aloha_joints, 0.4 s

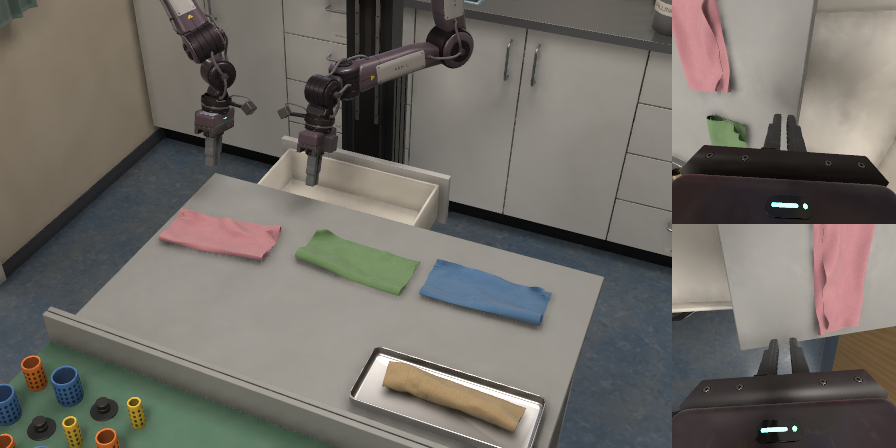R joints 73 38 -107 94 -51 -29 45, 503 -157 927, 31 0 -95, 95 7 31, 16. L joints -3 10 -37 99 22 -74 -74, 446 73 898, 34 0 -94, -94 1 -34, 8. Torso joints 905. Base. Camera 1916 819 2069, -71 -33 -62, -41 91 -1
[-0.046, 0.182, -0.652, 1.731, 0.391, -1.286, -1.290, 0.07, 1.275, 0.668, -1.869, 1.644, -0.889, -0.513, 0.793, 0.14, 0.905, 0.000, 0.000, 0.000]

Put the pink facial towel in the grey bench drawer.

[0.121, 0.063, -0.585, 1.508, 0.310, -1.237, -1.294, 0.10, 1.276, 0.570, -1.879, 1.442, -0.812, -0.454, 0.732, 0.09, 0.904, 0.000, 0.000, 0.000]
